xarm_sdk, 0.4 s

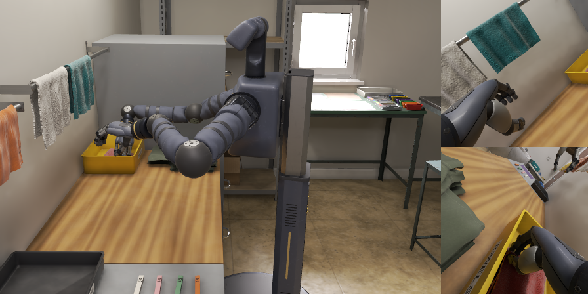R 636 -148 32, 8 8 -99, -31 95 5, 2, tips 16 41 122, 21 58 126, 4 58 125, -13 53 122, -28 55 109. L 500 264 242, 56 -7 -83, -82 10 -56, 44, tips 15 -17 124, 21 -76 125, 4 -77 126, -13 -77 122, -28 -79 109. Base. Camera -168 1533 731, 21 -92 -33, -98 -22 1
right.set_servo_cartesian([636.2, -147.8, 31.9, 176.9, 5.9, -162.0])
right.set_gripper_position(19)
right.move_thumb(16.0, 40.6, 122.5)
right.move_index(21.3, 57.5, 125.6)
right.move_middle(3.6, 58.0, 124.8)
right.move_ring(-12.7, 53.4, 121.5)
right.move_little(-27.8, 54.6, 109.4)
left.set_servo_cartesian([500.5, 263.7, 241.6, -145.8, -0.3, -96.8])
left.set_gripper_position(390)
left.move_thumb(15.0, -17.4, 124.4)
left.move_index(21.1, -76.2, 125.4)
left.move_middle(3.7, -76.7, 125.5)
left.move_ring(-12.6, -77.0, 121.6)
left.move_little(-27.9, -78.8, 109.3)
base.move(0.0, 0.0, 0.0)

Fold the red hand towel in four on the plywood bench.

right.set_servo_cartesian([645.1, -146.5, 73.0, 176.9, 7.5, -163.0])
right.set_gripper_position(0)
right.move_thumb(18.1, 63.6, 112.4)
right.move_index(20.1, 41.7, 119.3)
right.move_middle(4.1, 50.7, 121.7)
right.move_ring(-12.7, 51.4, 121.5)
right.move_little(-27.8, 53.8, 109.4)
left.set_servo_cartesian([500.3, 263.9, 241.7, -145.8, -0.3, -96.8])
left.set_gripper_position(388)
left.move_thumb(15.5, -17.9, 124.4)
left.move_index(21.1, -76.3, 125.4)
left.move_middle(3.7, -76.8, 125.5)
left.move_ring(-12.5, -76.6, 121.6)
left.move_little(-27.9, -79.0, 109.3)
